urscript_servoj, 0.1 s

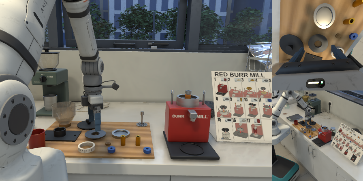R joints -61 34 113 0 33 60, 296 432 865, 1 1 -100, 3 -100 -1, 96. Torso joints 496. Base. Camera 154 -308 1158, 39 90 -21, 92 -39 2
servoj([-1.0707, 0.5927, 1.9666, -0.0011, 0.5723, 1.0432])
rq_move(33)
set_torso([0.496])
set_base([0.000, 0.000, 0.0000])

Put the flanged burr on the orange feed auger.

servoj([-1.0668, 0.6265, 1.9662, -0.0005, 0.5394, 1.0430])
set_base([0.000, 0.000, 0.0006])
